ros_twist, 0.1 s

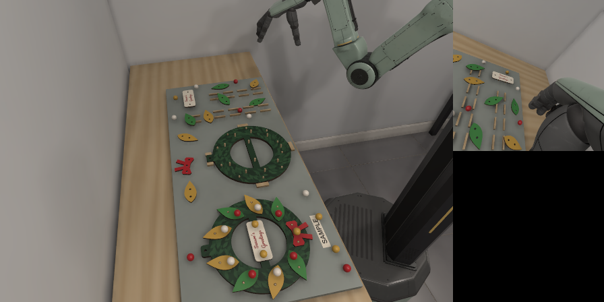R 575 -149 1127, 0 0 -100, 100 0 0, 115, tips 19 -13 148, 27 125 149, 5 126 150, -16 126 145. Base. Camera 428 902 1636, 23 -65 -72, -95 -30 -3

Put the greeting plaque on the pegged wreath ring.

twist: {linear: {x: 0.000, y: 0.000, z: 0.000}, angular: {x: 0.00, y: 0.00, z: 0.00}}
gripper: {position: 0.115}
thumb: {thumb_x: 0.000, thumb_y: 0.000, thumb_z: 0.000}
index: {index_x: 0.000, index_y: 0.000, index_z: 0.000}
middle: {middle_x: 0.000, middle_y: 0.000, middle_z: 0.000}
ring: {ring_x: 0.000, ring_y: 0.000, ring_z: 0.000}
cmd_vel: {linear: {x: 0.137, y: 0.000}, angular: {z: 0.01}}
